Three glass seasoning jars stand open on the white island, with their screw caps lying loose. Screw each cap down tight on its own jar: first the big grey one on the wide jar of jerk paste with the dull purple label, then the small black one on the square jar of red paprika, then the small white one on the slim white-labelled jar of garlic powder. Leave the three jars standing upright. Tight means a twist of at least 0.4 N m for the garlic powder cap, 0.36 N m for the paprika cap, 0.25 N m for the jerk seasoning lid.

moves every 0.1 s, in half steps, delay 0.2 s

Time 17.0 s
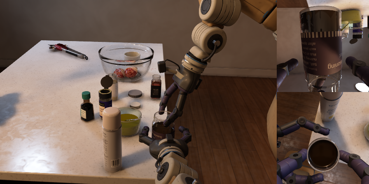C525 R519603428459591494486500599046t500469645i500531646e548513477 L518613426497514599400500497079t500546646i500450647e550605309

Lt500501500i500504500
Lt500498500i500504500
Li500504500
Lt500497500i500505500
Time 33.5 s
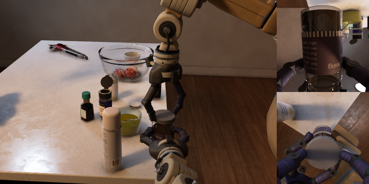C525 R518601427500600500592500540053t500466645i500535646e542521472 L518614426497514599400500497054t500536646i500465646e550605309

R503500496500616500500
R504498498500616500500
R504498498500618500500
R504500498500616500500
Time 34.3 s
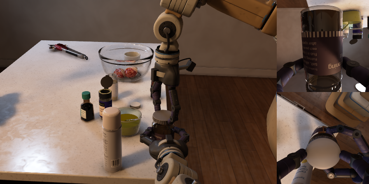C525 R518601427500600500535500406053t500466645i500535646e542523473 L518614426497514599400500497054t500536646i500465646e550605309

R504498498501544502500
R504500498501532502500
R501500497500524500500
R501500497500524500500
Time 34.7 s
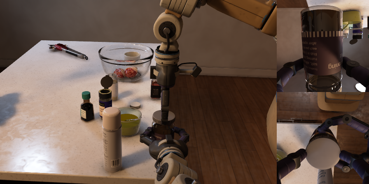C525 R518601427500600500490500400053t500466645i500535646e542523473 L518614426497514599400500497054t500536646i500465646e550605309

R502498499500524500500
R502498499501522502500
R502500499501522502500
R502500499500524500500
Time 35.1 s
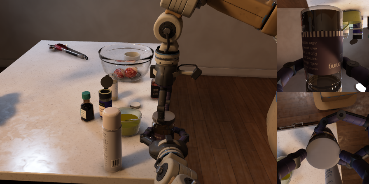C525 R518601427500600500474500404053t500466645i500535646e542523473 L518614426497514599400500497054t500536646i500465646e550605309

R502500499500524500500
R502498499500524500500
R504500498501522502500
R502500499501518502500
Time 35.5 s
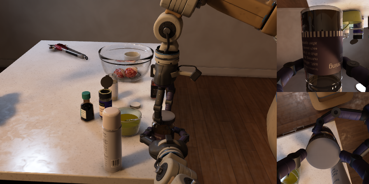C525 R518601427500600500459500409053t500466645i500535646e542523473 L518614426498514599400500498054t500536646i500465646e550605309

R502500499500514500500
R502498499500512500500
R502500499500510500500
R502500499501510502500
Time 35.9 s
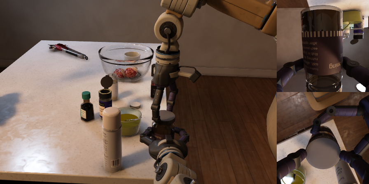C525 R518601427500600500449500414053t500466645i500535646e542523473 L518614426498514599400500498054t500536646i500465646e549605309

R502500499501510502500
R502498499500510500500
R502498499500510500500
R502500499500510500500
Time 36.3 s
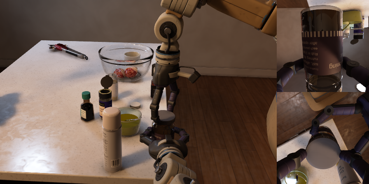C525 R518601427500600500444500417053t500466645i500535646e542523473 L518614426498514599400500498054t500536646i500465646e549605309

R502500499501510502500
R502498499501510502500 Li500550478
R502498499501512502500
R504498498500500500500 L504496498500500500500
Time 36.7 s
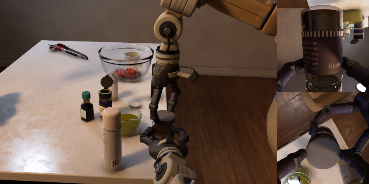C525 R518601427500600500440500420053t500466645i500535646e542523473 L518614426498514599400500498054t500536646i500465646e549605309

hold
hold
hold
hold
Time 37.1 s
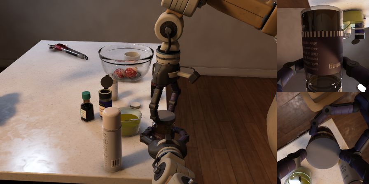C525 R518601427500600500440500420053t500466645i500535646e542523473 L518614426500515599400500500054t500536646i500465646e549604310

Rt500530490i500455481
Rt500513497i500480495
Rt500499500i500501500
Rt500497500i500503500
Rt500496500i500504500
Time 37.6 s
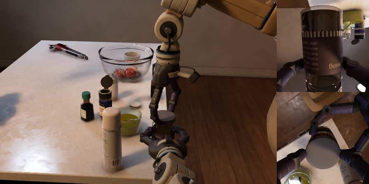C525 R518601427500600500440500420054t500465645i500535646e542523473 L518614426499515599400500499054t500536646i500465646e549604310

Rt500489500i500511500 L501496497
Rt500489500
Rt500493500i500507500
Rt500499500i500502500
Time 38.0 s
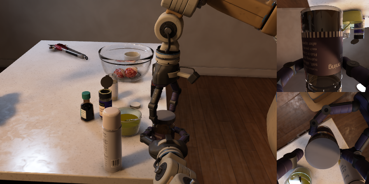C525 R518601427500600500439500421070t500456646i500543647e542523473 L518614426499514599400500498054t500536646i500465646e549605309

hold
R504496498500498500500
R504496498500482500500e503488496
R502498499500460500500e510470493
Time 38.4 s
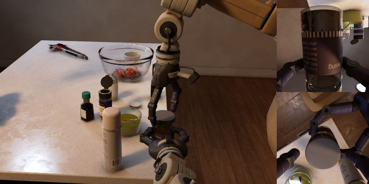C525 R518601427500600500439500421077t500453646i500547646e542523473 L518614426498515599400500498054t500536646i500465646e549605309

R503498496501430502500e514458488
R504498498501404502500 L504496498
R504496498500390500500e509476491
R502498499500388500500
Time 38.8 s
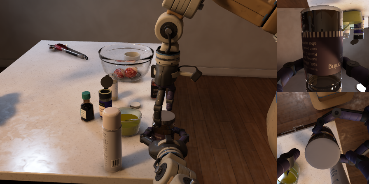C525 R518601427499600500471500404077t500453646i500547646e544518472 L518614426498515599400500498054t500536646i500465646e549605309

R502498499500388500500
R504498498500386500500
R503498496500386500500
R503498496500388500500e504486491
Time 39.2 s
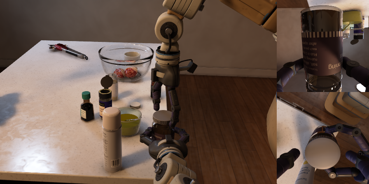C525 R518601427500600499548500412077t500453646i500547646e545514471 L518614426498515599400500498054t500536646i500465646e549605309

R504498498501386502500
R504498498501386502500
R504498498501386502500
R502498499501386502500e507486492
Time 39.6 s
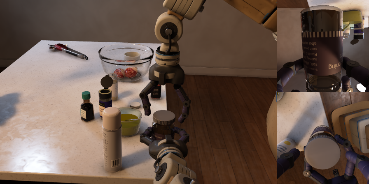C525 R518601427500600500596500472077t500453646i500547646e546511470 L518614426498515599400500498054t500536646i500465646e549605309

R504500498503390510500
R505502497503390519500
R508506498506390528500
R507508501510392535500e516488517
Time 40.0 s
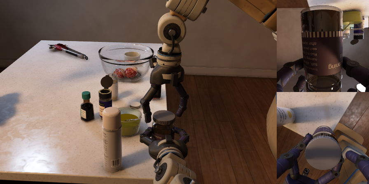C525 R518602427496600500587504549077t500453646i500547646e548509469 L518614426498515599400500498054t500536646i500465646e549605309

R507508501516394539500e513488511
R509508500521400539500e506494506
R508506498523414533500
R505504497520436528500
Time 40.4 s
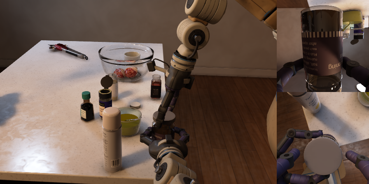C525 R518604427473596497528511595077t500453646i500547646e551506472 L518614426498515599400500498054t500536646i500465646e549605309

R504502498513464516500
R504498498506484506500
hold
hold
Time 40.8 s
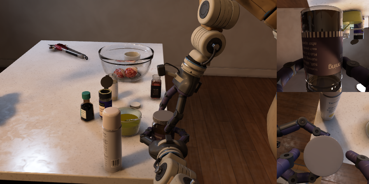C525 R519605427459591494487500599077t500453646i500547646e551506472 L518614426498515599400500498054t500536646i500465646e549605309

R501500497t500504500i500496500
Rt500506500i500495500
R502500499i500495500
Rt500505500i500495500
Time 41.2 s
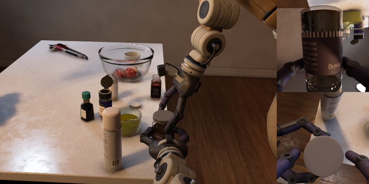C525 R518605427459591494487501599074t500455646i500545646e551506472 L518614426498515599400500498054t500536646i500465646e549605309

Rt500505500i500495500
Rt500505500i500495500
Rt500505500i500495500
Rt500504500i500495500
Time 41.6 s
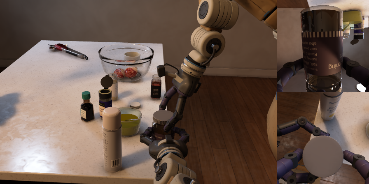C525 R518605427459591494487501599061t500462646i500539646e550506472 L518614426498515599400500498054t500536646i500465646e549605309

Rt500504500i500495500
Rt500499500i500495500
Rt500506499i500490498
Rt500520495i500471492
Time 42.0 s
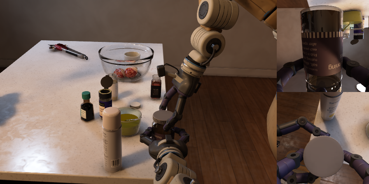C525 R518605427459591494487501599054t500465646i500535647e550506472 L518614426498515599400500498054t500536646i500465646e549605309

Rt500533489i500456482
Rt500535487i500453478
Rt500535486i500451476
hold
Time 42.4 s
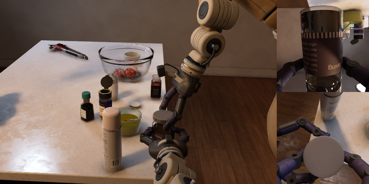C525 R518606427459591494487501599048t500468645i500533646e550506472 L518614426498515599400500498054t500536646i500465646e549605309

Rt500534487 Lt500472492i500540486
Lt500490498i500515497
Lt500501500i500499500
Lt500503500i500497500
Lt500505500i500496500
Lt500515500i500485500
Lt500513500i500485499
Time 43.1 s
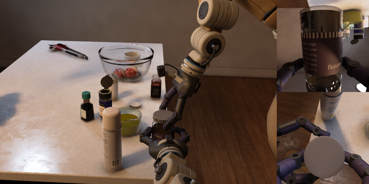C525 R518606427459591494487501599048t500469645i500533646e550507472 L518614426498514599400500498059t500538646i500462647e549605309

Lt500508500i500490500
Li500498500
hold
R502494499
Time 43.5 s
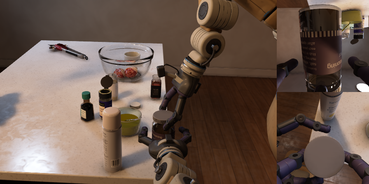C525 R518606427459591494487501599048t500469645i500533646e550507472 L518613426498514599400500498086t500551646i500449646e549605309

R502494508501500502500
R502494521
R502492546501502502500
R502490567
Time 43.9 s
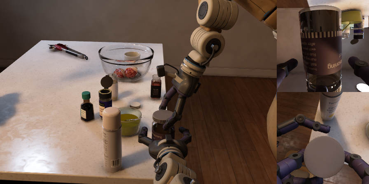C525 R518606428459591494487500599048t500469645i500533646e551507473 L518614426498514599400500498086t500551646i500449647e549605309

R506490587500504500500e550534600
R510492599500510500500e560550611
R519494606500518500500e568556600
R526496602503524501500
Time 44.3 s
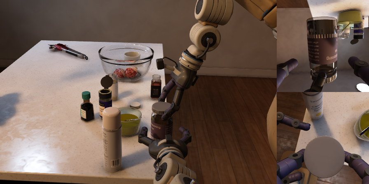C525 R518605441458591495488500599048t500469645i500533646e557510487 L518614426498514599400500498086t500551646i500449647e549605309

R526496599503528501500
R525498598503530501500
R523498601502530499500
R517498602502530499500
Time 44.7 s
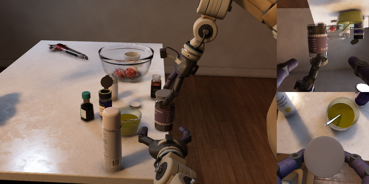C525 R522605463458591501503500600048t500469645i500533646e572520506 L518614426498515599400500498086t500551646i500449647e549605309

R502498601500530500500
R485500599501530502500e538530516
R469500590503528501500
R460504578503524501500
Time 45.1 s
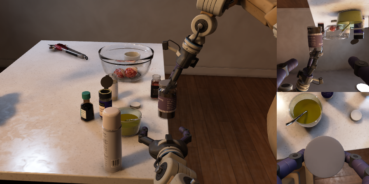C525 R525606485459591510524501597048t500469645i500533646e588531515 L518614426498515599400500498086t500551646i500449647e549605309

R468518554503518501500
R480530531503510501500e484518500
R492528511501504502500e489522501
R498518501e494518501
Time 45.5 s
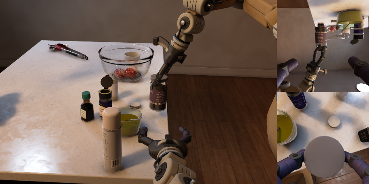C525 R519609501462591516540500592048t500469645i500533646e589533516 L518614426498515599400500498086t500551646i500449647e549605309

hold
hold
R502494495
hold
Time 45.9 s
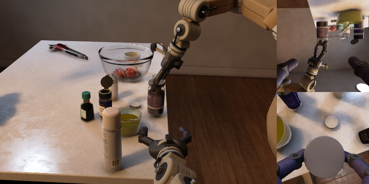C525 R518614503462591517542500591048t500469645i500533646e588537517 L518614426498515599400500498086t500551646i500449647e549605309

hold
R504498498
R504504498
R503506496
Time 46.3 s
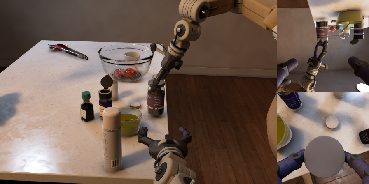C525 R517614503462591517542500591048t500469645i500533646e588537517 L518614426498515599400500498086t500551646i500449647e549605309

R503506496e496512500
R501506497
R504508498
R503506496
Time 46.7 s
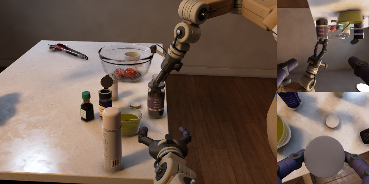C525 R517616503462591517542500591048t500469645i500533646e588538517 L518614426498515599400500498086t500551646i500449647e549605309

R504494498
hold
hold
hold
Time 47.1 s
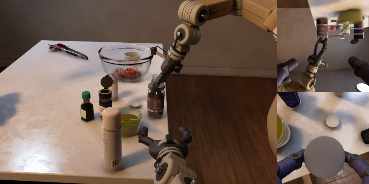C525 R518617503462591518542500591048t500469645i500533646e588539517 L518614426498514599400500498086t500551646i500449647e549605309

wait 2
R503496496t500521494i500468489
Rt500504499i500494499
Rt500498500i500501500
Rt500496500i500503500
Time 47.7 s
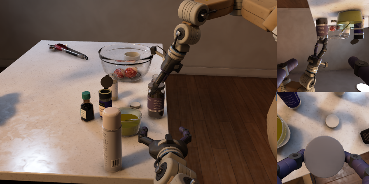C525 R517617503462591517542500591048t500469645i500533646e588539517 L518614426498514599400500498086t500551646i500449647e549605309

Rt500492500i500507500
Rt500484500i500516500
Rt500483500i500513500
Rt500490501i500507500
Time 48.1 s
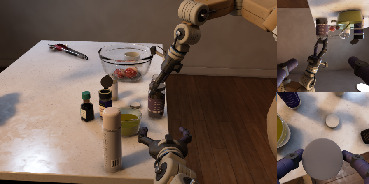C525 R517617503462591517542500591061t500461645i500539646e588539517 L518614426498515599400500498086t500551646i500449647e549605309

Rt500499501
hold
hold
Rt500501500
hold
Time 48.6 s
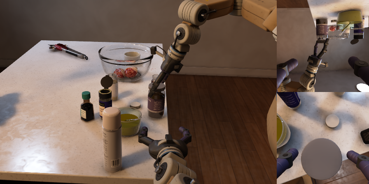C525 R517617503462591517542500591081t500451646i500549646e588539517 L518614426498514599400500498086t500551646i500449647e549605309

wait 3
R501490497
R503472496
R505452509
R511440537499500498500
R516442568499500494500
R523462592498500492500
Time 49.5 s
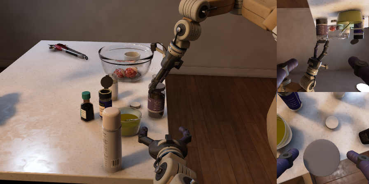C525 R517612503462591517541500591081t500451646i500549646e589538517 L518614426498514599400500498086t500551646i500449647e549605309

R525482605498498492500
R526494607498498492500
R525498596498498492500
R518498567499500494500
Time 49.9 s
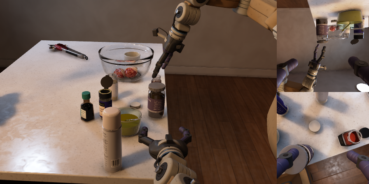C525 R521605521465593515541501591081t500451646i500549646e597541519 L518614426498515599400500498086t500551646i500449647e549605309

R511498542
hold
R504496503
hold
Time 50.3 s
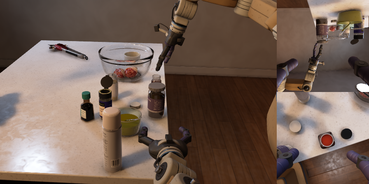C525 R525605536469594512540501592081t500451646i500549646e598542519 L518614426498515599400500498086t500551646i500449647e549605309

hold
R498506501t500509500i500490500
R495518503t500511500i500488500
R489532506502500499500t500510500i500488500
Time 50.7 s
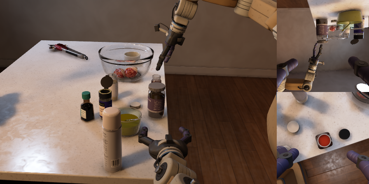C525 R525605537469594513540500592081t500451646i500548646e598542519 L518614426498515599400500498086t500551646i500449647e549605309

R486542508t500504500i500495500
R484550509t500500499i500499500
R488548507t500508499i500489499
R491536505t500501500i500499500
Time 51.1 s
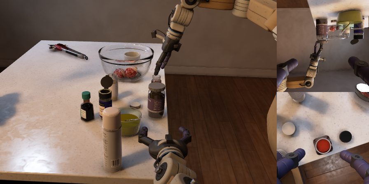C525 R522613539470594514540499592058t500462646i500537646e595542519 L518614426498515599400500498086t500551646i500449647e549605309

R494522501t500509499i500487498
Rt500498501i500504501
R503500496
Ri500507501
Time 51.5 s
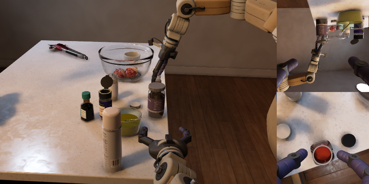C525 R520620540470594514540499592045t500468645i500529646e592543518 L518614426498515599400500498086t500551646i500449647e549605309

Ri500503500
Rt500506500i500494500 Lt500494500i500505500
Rt500506500i500495500
R502494499t500506500i500495500 Li500505500
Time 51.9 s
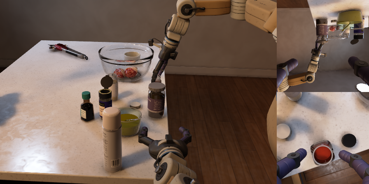C525 R520620540470594514540499592054t500464646i500535647e592543518 L518614426498515599400500498085t500551646i500449647e549605309

Rt500506500i500494500 Li500505500
R503494496t500506500i500494500
Rt500506500i500494500 Lt500499500
Rt500506500i500494500 Lt500502500
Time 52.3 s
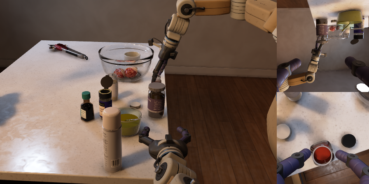C525 R520620541470594514540499592039t500473647i500528647e592543518 L518614426498515599400500498074t500546646i500456647e549605309

Rt500506500i500494500 Lt500493500i500512499
Rt500502499i500498499 Lt500499500i500501500
Rt500514494i500480492 Lt500491500i500510499
Rt500526487i500463481 Lt500501500i500495500
